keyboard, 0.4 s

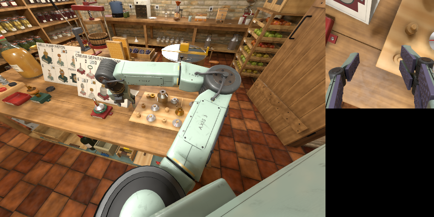R -201 429 424, -5 94 33, 99 1 14, 66. Base. Head -22 48. Camera 557, 0 74 67, 100 0 0

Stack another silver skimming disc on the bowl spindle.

> d82 f25 s16 e1
